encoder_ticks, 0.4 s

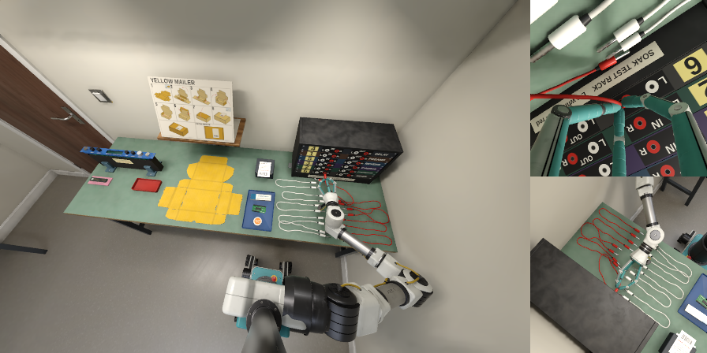R joints 31 64 -65 116 -24 -48 66, 657 -284 906, 93 1 -36, 31 48 82, 1, tips 0 -3 200, 11 4 200, -4 3 201. Torso joints 352. Base. Camera 72 1 1861, 50 9 -86, 16 -99 -1
2398,2779,1305,3369,1780,1499,2801,1,0,-3,200,11,4,200,-4,3,201,352,0,0,2048

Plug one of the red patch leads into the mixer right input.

2263,2722,1422,3228,1397,1597,3147,0,0,6,197,0,1,196,7,-5,196,352,0,0,2048
